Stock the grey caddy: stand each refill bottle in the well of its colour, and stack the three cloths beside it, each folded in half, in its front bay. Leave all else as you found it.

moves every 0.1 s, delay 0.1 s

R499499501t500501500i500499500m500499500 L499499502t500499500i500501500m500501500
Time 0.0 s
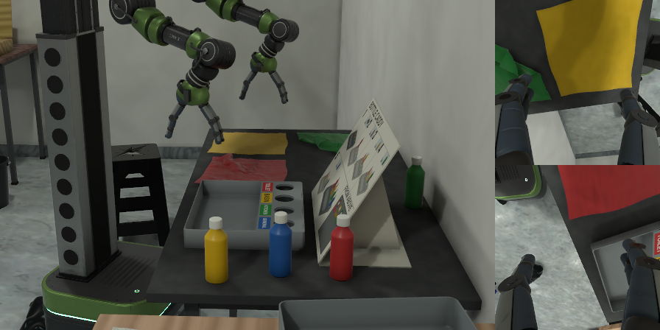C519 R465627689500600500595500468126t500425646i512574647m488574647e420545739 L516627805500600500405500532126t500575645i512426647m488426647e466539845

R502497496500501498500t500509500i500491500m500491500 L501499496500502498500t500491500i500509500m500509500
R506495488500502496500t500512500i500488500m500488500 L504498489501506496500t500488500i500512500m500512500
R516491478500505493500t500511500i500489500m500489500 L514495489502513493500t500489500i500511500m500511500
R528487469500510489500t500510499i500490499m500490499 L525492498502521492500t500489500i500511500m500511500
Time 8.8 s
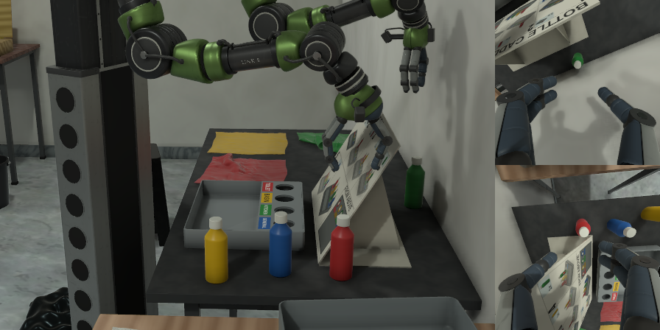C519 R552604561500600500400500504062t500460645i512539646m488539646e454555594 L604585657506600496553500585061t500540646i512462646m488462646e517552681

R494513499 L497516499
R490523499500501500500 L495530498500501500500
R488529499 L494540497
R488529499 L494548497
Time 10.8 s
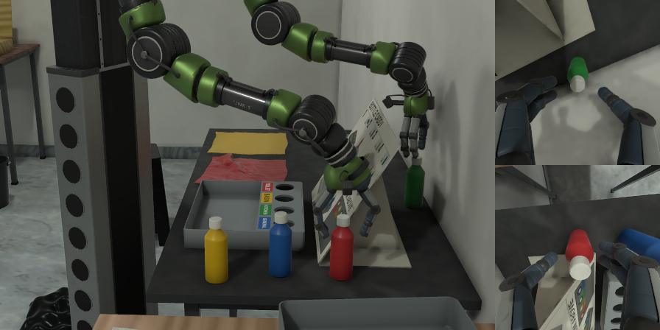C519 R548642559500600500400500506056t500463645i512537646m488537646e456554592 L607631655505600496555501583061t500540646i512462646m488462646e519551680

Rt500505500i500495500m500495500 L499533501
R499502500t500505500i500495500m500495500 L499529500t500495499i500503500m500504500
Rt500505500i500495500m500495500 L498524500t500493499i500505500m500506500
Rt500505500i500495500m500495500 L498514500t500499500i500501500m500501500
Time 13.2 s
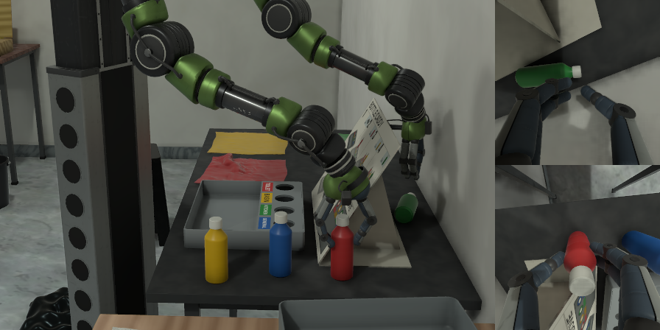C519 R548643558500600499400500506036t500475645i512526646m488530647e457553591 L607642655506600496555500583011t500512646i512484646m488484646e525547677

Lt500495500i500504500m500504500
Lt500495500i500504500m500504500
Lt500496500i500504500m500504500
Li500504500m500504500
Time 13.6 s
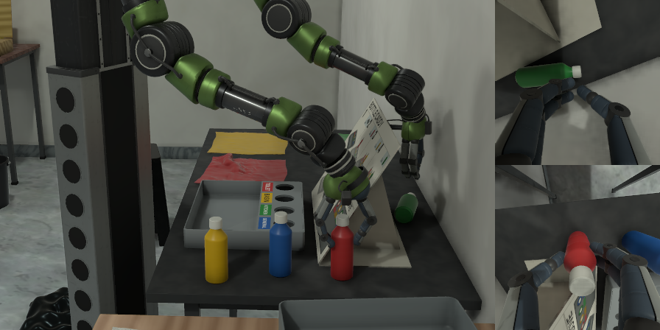C519 R548643558500600499400500506036t500475645i512526646m488530647e457553591 L607642655506600496555500583001t500507646i512489646m488489646e525547677

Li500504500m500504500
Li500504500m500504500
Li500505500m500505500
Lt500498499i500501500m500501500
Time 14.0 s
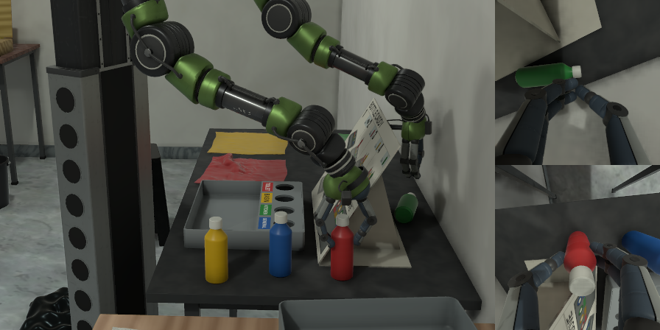C519 R548643558500600499400500506036t500475645i512526646m488530647e457553591 L607642655506600496555500583000t500505646i512493647m488493647e525547677

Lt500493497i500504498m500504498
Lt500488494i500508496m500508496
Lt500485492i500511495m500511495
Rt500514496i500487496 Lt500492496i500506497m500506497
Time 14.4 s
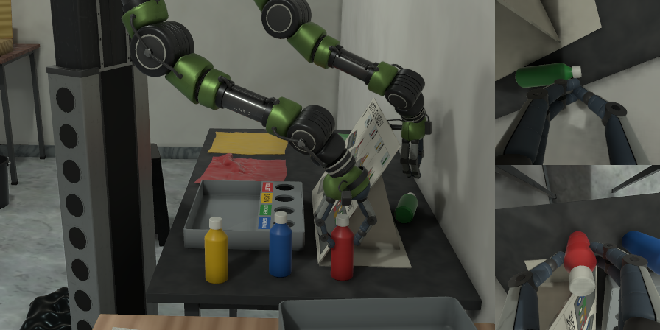C519 R548643558500600499400500506036t500475645i512526646m488530647e457553591 L607642655506600496555500583000t500501644i512495645m488495646e525547677

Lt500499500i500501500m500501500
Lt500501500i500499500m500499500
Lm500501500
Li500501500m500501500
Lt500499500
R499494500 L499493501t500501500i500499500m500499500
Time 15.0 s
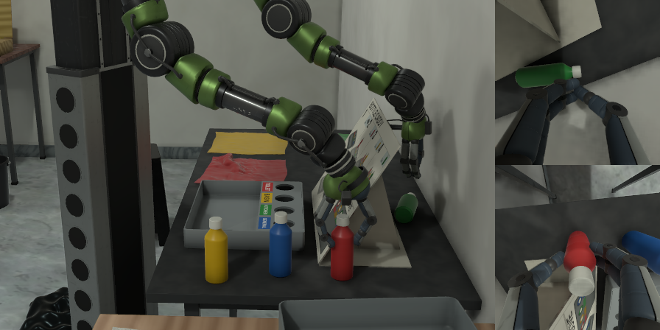C519 R548643558500600499400500506036t500474645i512526646m488529647e457553591 L607642655506600496555500583000t500503644i512494646m488494646e525547677

R499485500 L499484500t500511502i500490501m500490501
R497470502 L499470500t500522501i500481500m500481500
R493455505 L498455500t500524500i500479500m500479500
R485445510500499500500 L498444501t500517500
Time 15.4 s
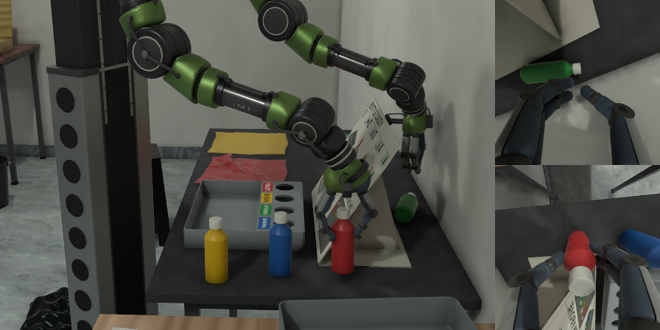C519 R548636559500600499400501506036t500474645i512526646m488529647e453555593 L607634655506600496555500583025t500522646i512479646m488479647e521550680

R477441516500497500500 L498437501t500508500
R470444525500495500500 L498434501500502498500i500497500
R467450534500491500500 L496434502500506495500
R468460544501487501500 L494436502498512488500
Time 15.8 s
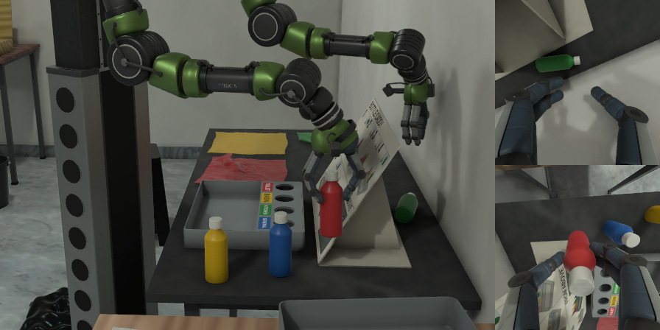C519 R540617566501600499400501501036t500474645i512526646m488529647e441560599 L607613655508600495557499582041t500529646i512472646m488472647e515553682

R471471553501481501500 L491439505495520481500
R474480560501477501500 L488442507492526476500
R477487565500474500500 L488444509489531474500
R479491567500473500500 L488445510487533473500
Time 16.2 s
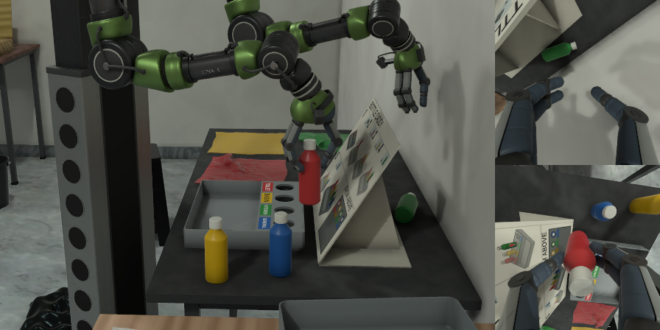C519 R531609585501600499403500477036t500474645i512526646m488529647e431562605 L605593657528594482575490565041t500529646i512472646m488471647e499560691

R480493567501472500500 L489445510485534474500
R480494566501473501500 L490446509483533475500
R481495565501474501500 L491448508482533477500
R483497565501476500500 L492453508483529480500
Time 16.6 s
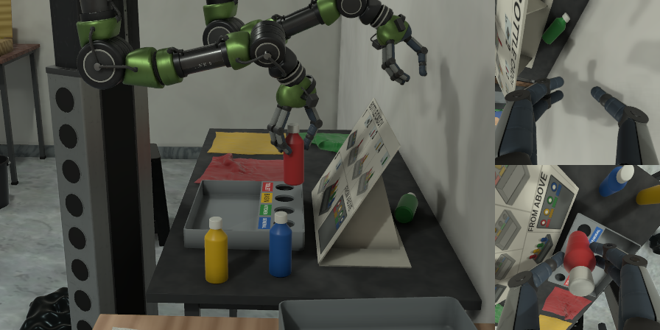C519 R525607610500600499416500445036t500474645i512526646m488529647e425563607 L601573659539577448592475532041t500529646i512472646m488471646e485563700

R485501566501477500500 L494461507485524485500
R488506567501480500500 L496472505489517490500
R492511567501484500500 L497484503493510494500
R496517566501488500500 L498493501
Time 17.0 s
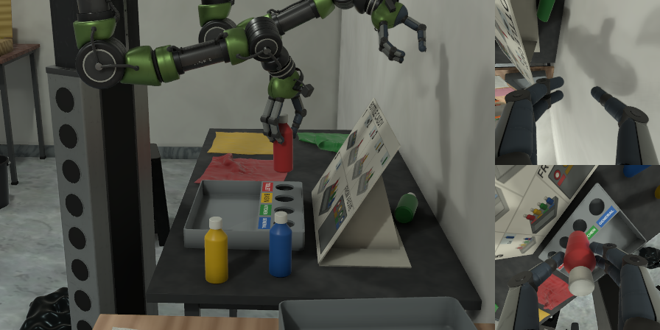C519 R522610632500600500431500428036t500474645i512526646m488529647e424563609 L600564661536565433593468518041t500529646i512472646m488471646e483563701

R499523564501492500500
R503527562
R506531558
R508530550501502500500
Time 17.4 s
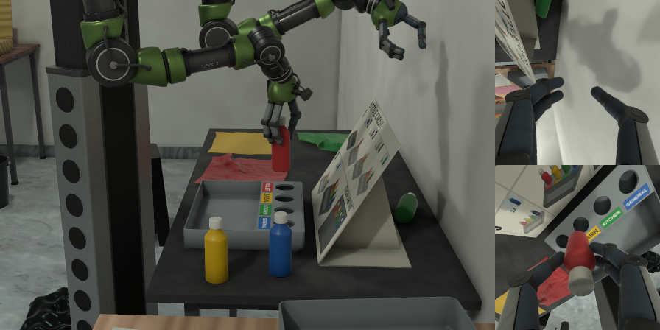C519 R523618651500600500435500424036t500474645i512526646m488529647e429562611 L600564660535564432593467518041t500529646i512472646m488471646e483563701

R507526539
R505518526500503500500
R502509514
hold
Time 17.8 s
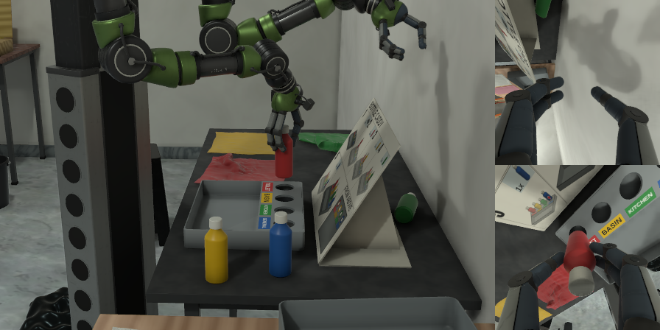C519 R526625662499600500433499426036t500474645i512526646m488529647e435561615 L600564661535564432593467518041t500529646i512472646m488471646e483563701

hold
R499499499501500499500
hold
hold
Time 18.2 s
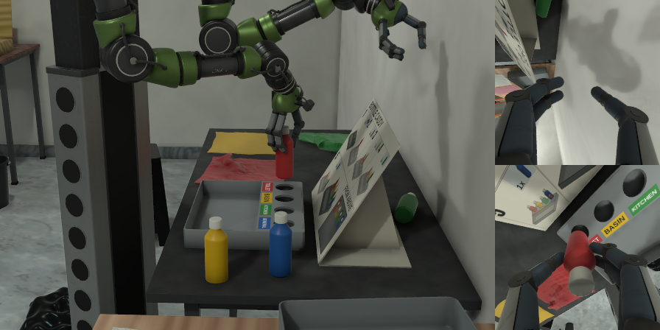C519 R526625662500600500433500426036t500474645i512526646m488529647e435562615 L600564660535564432593467518041t500529646i512472646m488471646e483563701

R499505498
R499511496
R499516496
R499517497
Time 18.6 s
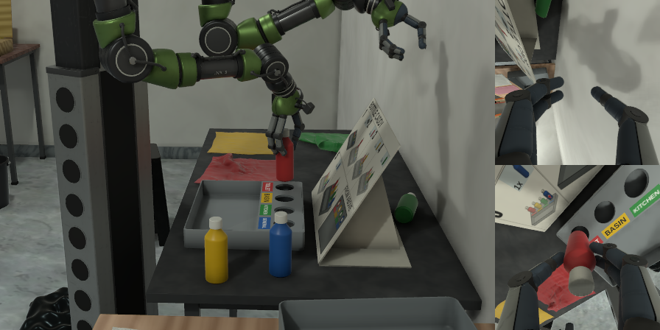C519 R526628661500600500433500426036t500474645i512526646m488529647e435562615 L600564661535564432593467518041t500529646i512472646m488471646e483563701

R499519498
R499521499
R499524499
R499525500
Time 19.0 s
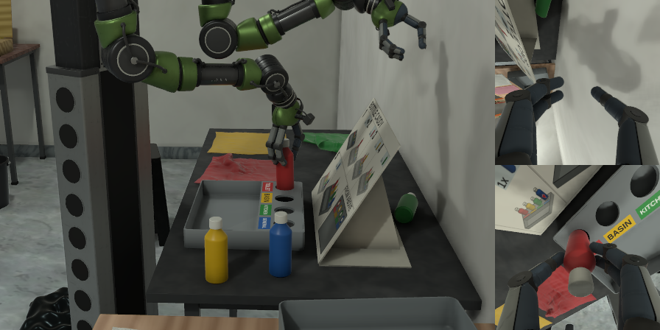C519 R526637660500600500433500426036t500474645i512525646m488529647e436561615 L600564661535564432593467518041t500529646i512472646m488471646e483563701

R499521500
R499515500
R498508500
hold
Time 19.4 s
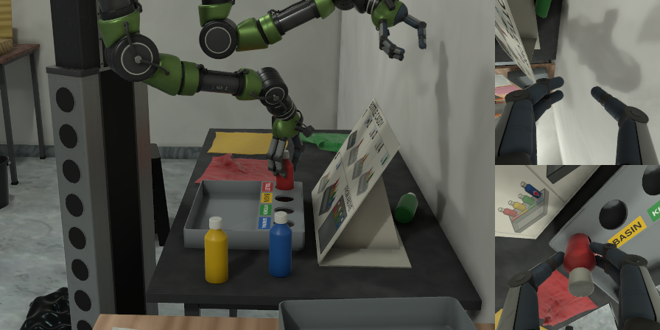C519 R526642660500600500433500426036t500474645i512525646m488529647e438561616 L600564661535564432593467518041t500529646i512472646m488471646e483563701

R498501500
R498500500
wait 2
Rt500507498i500494498m500493498
Rt500501500i500499500m500499500
Rt500498500i500501500m500501500
Rt500497500i500502500m500503500
Rt500497500i500503500m500504500
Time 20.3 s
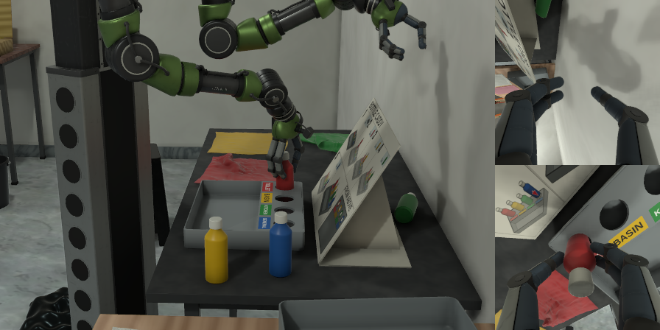C519 R526642660500600500433500426040t500472645i512527646m488531647e437561616 L600564661535564432593467518041t500529646i512472646m488471646e483563701

Rt500491500i500509500m500508500
R499500500t500489500i500512500
Ri500509500
Rm500502500
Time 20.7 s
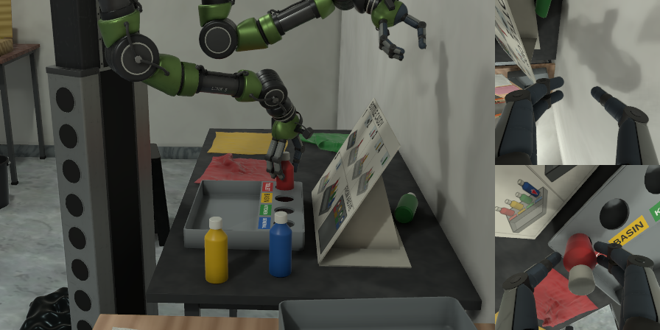C519 R526642661500600500433500426059t500462645i512538646m488538647e437561616 L600564661535564432593467518041t500529646i512472646m488471646e483563701

hold
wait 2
R499494500t500500501
R499485500
R499470499
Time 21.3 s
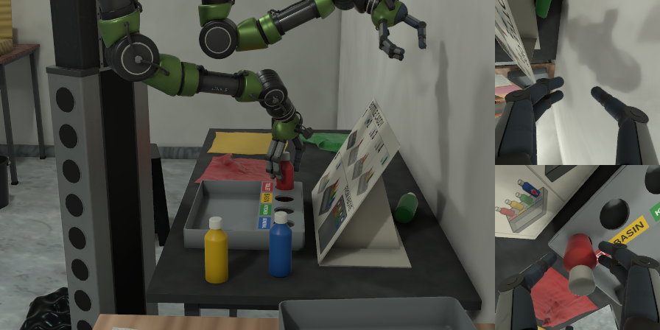C519 R526641661500600500433500426062t500460645i512539646m488539647e437561616 L600564661535564432593467518041t500529646i512472646m488471646e483563701

R498454498
R494450487500501500500
R487458469
R480473451499502501500
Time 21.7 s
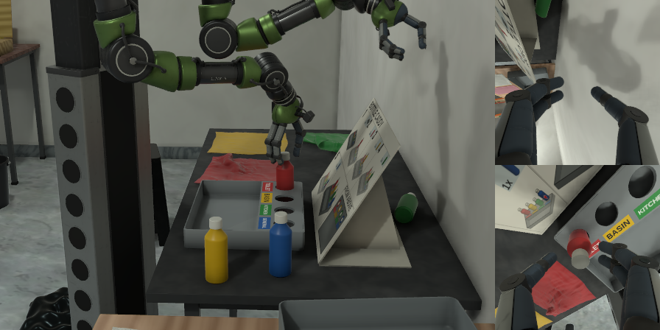C519 R525628659501600501432501426062t500460646i512539646m488539647e432562613 L600564661535564432593467518041t500529646i512472646m488471646e483563701

R476484440499503501500
R474492435500503500500
R474495434500503500500
R473496434500503500500
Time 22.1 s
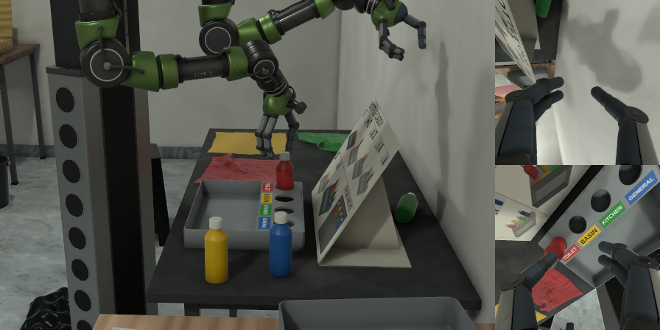C519 R516622637500600501430501429062t500460646i512539646m488539647e419563608 L600564660535564432593467518041t500529646i512472646m488471646e483563701

R474496434499504500500
R474496434
R474497434499503500500
R474496434499503500500
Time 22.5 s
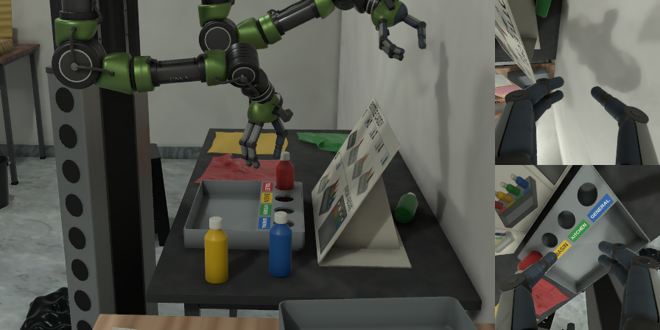C519 R509621617500600501428501431062t500460646i512539646m488539647e408563609 L600564660535564432593467518041t500529646i512472646m488471646e483563701

R474497433499504501500
R474497433
R474496433499503501500
R474496434499503500500
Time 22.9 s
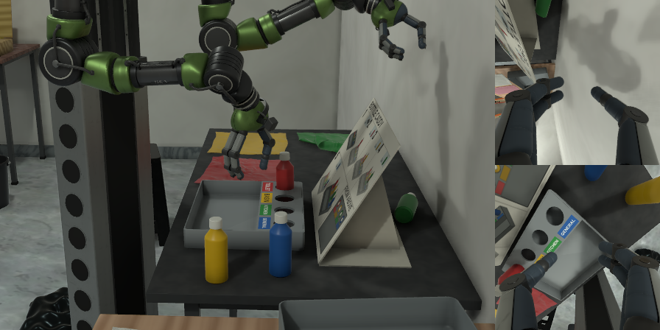C519 R499620593500600501425501434062t500460646i512539646m488539647e405562613 L600564660535564432593467518041t500529646i512472646m488471646e483563701

R474496434499503500500
R475497434499503500500
R475497435499503501500
R478497442499503501500
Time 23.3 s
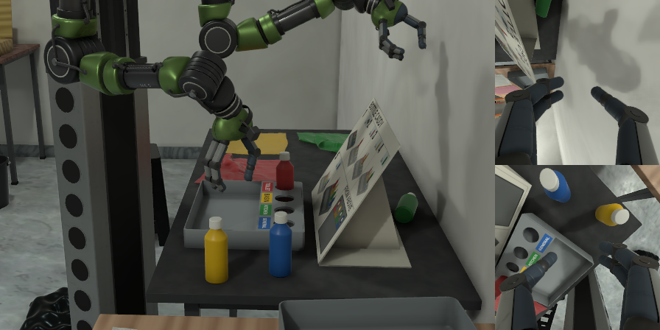C519 R491619574501600501423501437062t500460646i512539646m488539647e410562615 L600564660535564432593467518041t500529646i512472646m488471646e483563701

R482497454
R488498469499502501500
R493499484
hold
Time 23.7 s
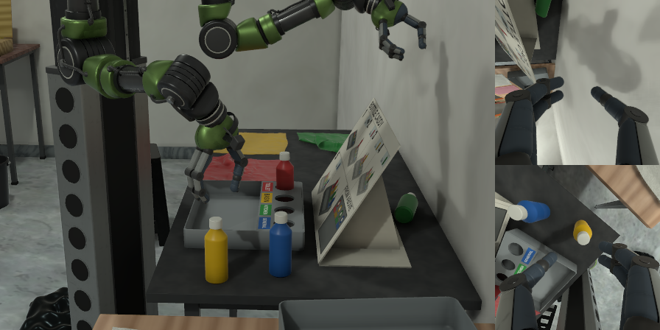C519 R485618559500600500421500439062t500460646i512539646m488539647e414563613 L600564660535564432593467518041t500529646i512472646m488471646e483563701

hold
R499499500500500500500
hold
hold
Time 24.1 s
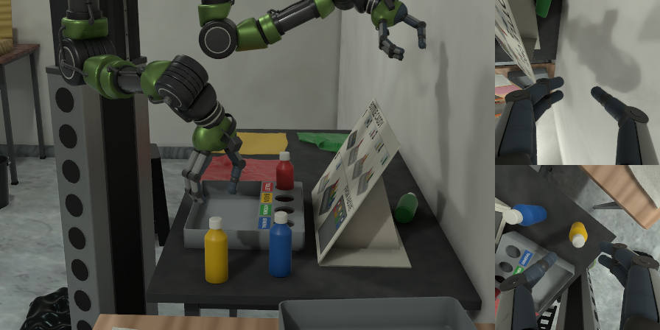C519 R484618558500600500421500439062t500460646i512539646m488539647e414563613 L600564660535564432593467518041t500529646i512472646m488471646e483563701

hold
R499500500
R500500500
R500501500
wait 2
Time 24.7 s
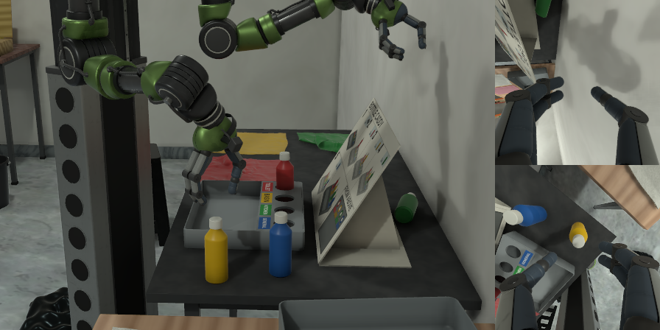C519 R485618558500600500421500439062t500460646i512539646m488539647e414563613 L600564660535564432593467518041t500529646i512472646m488471646e483563701

hold
R499508500
R499519499
R499534498
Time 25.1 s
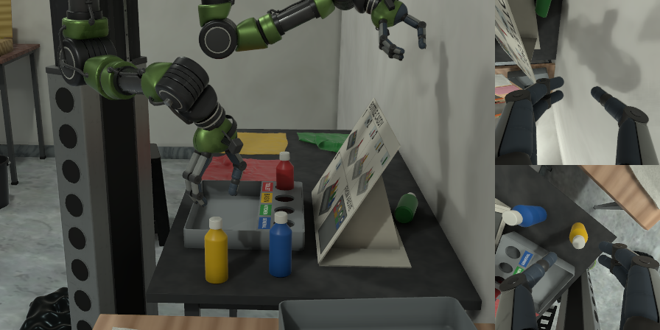C519 R485620558500600500421500439062t500460646i512539646m488539647e415563613 L600564660535564432593467518041t500529646i512472646m488471646e483563701

R500544498
R500548498
R499546499
R499539500499500499500t500505499i500496500m500496499
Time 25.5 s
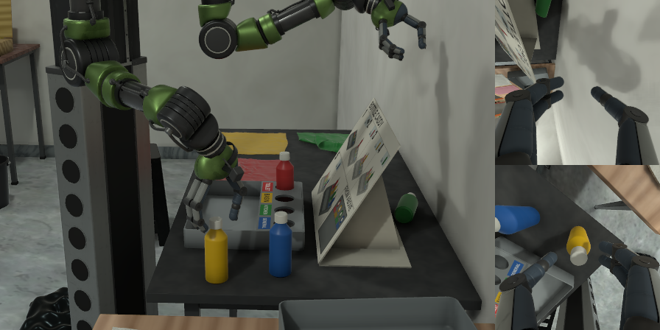C519 R485636557500600501421500439062t500460646i512539646m488539647e416563611 L600564660535564432593467518041t500529646i512472646m488471646e483563701

R499531501t500502500i500498501m500498500
R499519501t500506499i500495500m500495500
Rt500499500i500500501m500500501
Ri500501500m500501500
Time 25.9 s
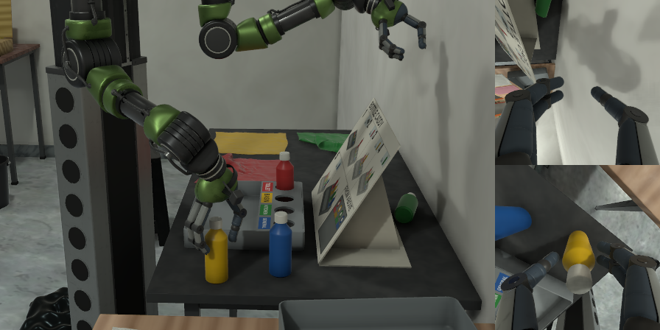C519 R485644557500600500421500439054t500465645i512536647m488535647e417563610 L600564660535564432593467518041t500529646i512472646m488471646e483563701

Rt500504500i500496500m500496500
Rt500505500m500495500
Ri500495500m500495500
Rt500505500i500495500m500495500
Rt500505500i500495500m500495500
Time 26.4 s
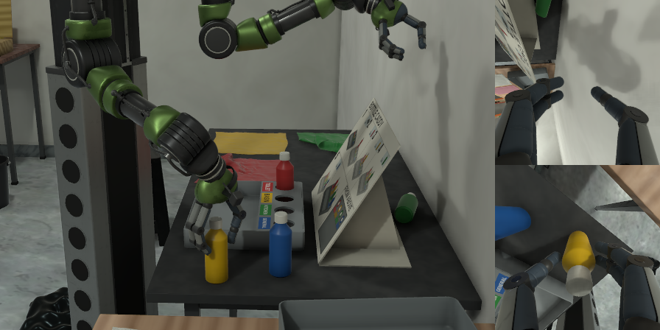C519 R485644557500600500421500439047t500468645i512532647m488532647e417563610 L600564660535564432593467518041t500529646i512472646m488471646e483563701

Rt500505500i500495500m500495500
Rt500500501i500495500m500499500
Rt500499500i500495500
Ri500498500
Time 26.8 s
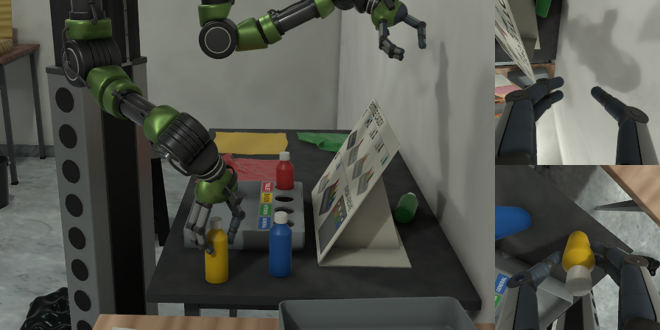C519 R485644557500600500421500439041t500470646i512526647m488530647e417563610 L600564660535564432593467518041t500529646i512472646m488471646e483563701

Rt500508498i500497499m500494499
Rt500514497i500493498m500490498
Rt500512497m500492498
Rt500512497i500492498m500490498
Rt500511497
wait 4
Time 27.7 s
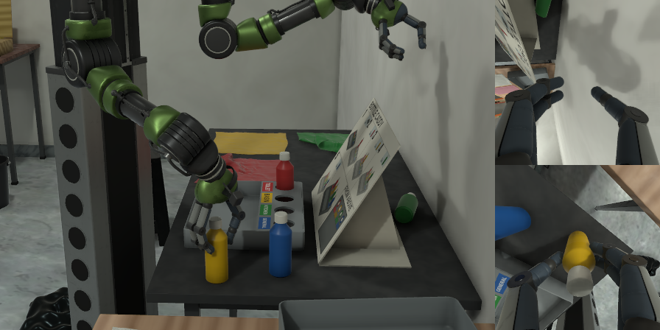C519 R485644557500600500421500439037t500473645i512526647m488529647e417563610 L600564660535564432593467518041t500529646i512472646m488471646e483563701

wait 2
R499490500
R500479502
R503464509
R508455520
R515458536t500512497i500490497m500488497
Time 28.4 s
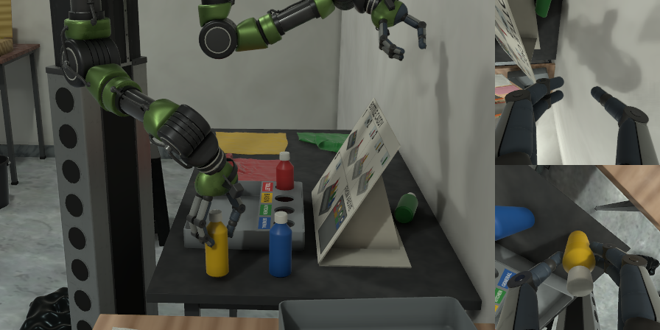C519 R486637558500600500421500439037t500473645i512526647m488529647e415563612 L600564660535564432593467518041t500529646i512472646m488471646e483563701

R521468551t500514496i500489497m500487497
R526481561t500515495i500488496m500486496
R528489564
R528495565
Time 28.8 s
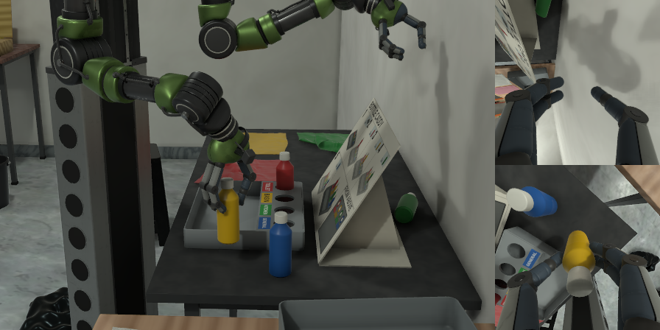C519 R493626575500600499421499439036t500473645i512525646m488528647e409563614 L600564660536564432593467518041t500529646i512472646m488471646e483563701

R528498565501500500500
R528499566
R529499566
R529500566
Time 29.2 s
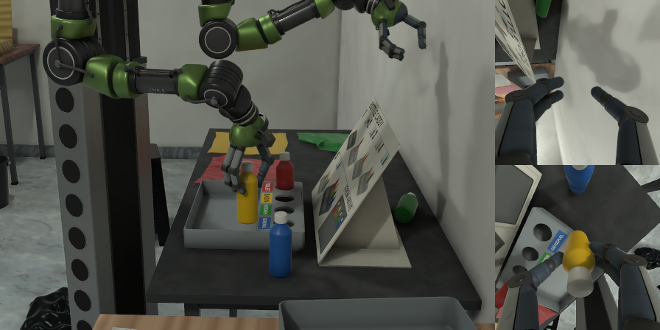C519 R504626596499600499421499439036t500473645i512525646m488528647e408563611 L600564660535564432593467518041t500529646i512472646m488471646e483563701

R529500566
R529500566
R529499566
R528499564
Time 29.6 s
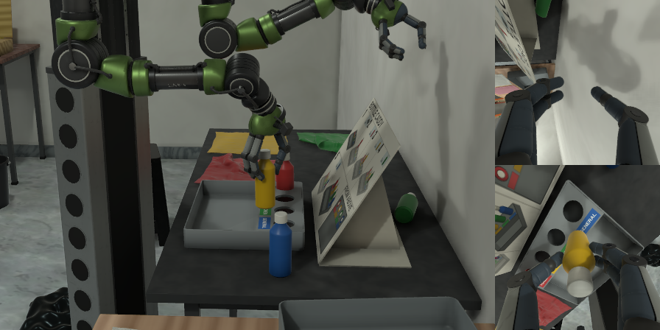C519 R514626617499600499421499439036t500473645i512525646m488528647e415563608 L600564660536564432593467518041t500529646i512472646m488471646e483563701

R527499561
R522499551
R516499538
R509499522
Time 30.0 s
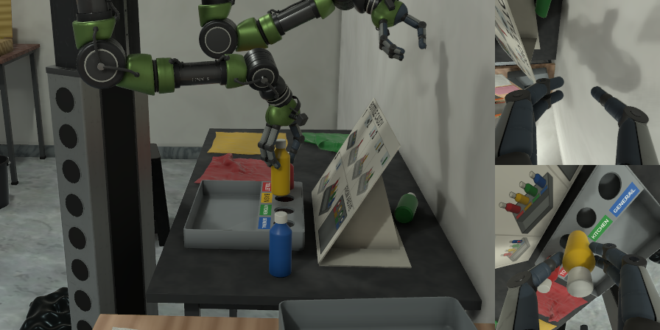C519 R524626638499600499421499439036t500473645i512525646m488528647e426563610 L600564661535564432593467518041t500529646i512472646m488471646e483563701

R503499510
hold
hold
hold
